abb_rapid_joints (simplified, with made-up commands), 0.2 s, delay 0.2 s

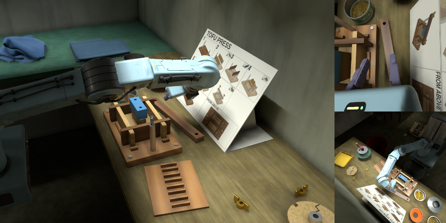R joints 24 71 49 49 -30 94 54, 725 45 117, -13 68 -72, 98 18 0, 48. Torso joints 505. Camera 310 -851 669, 32 78 -54, 92 -38 0
MoveAbsJ [23.5,70.5,49.3,48.9,-30.3,93.7,53.6], v10, fine, tool0;
g_MoveTo 47.7;
Set_torso [505.3];

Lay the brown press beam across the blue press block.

MoveAbsJ [21.2,76.5,47.2,44.1,-30.6,92.9,50.6], v150, fine, tool0;
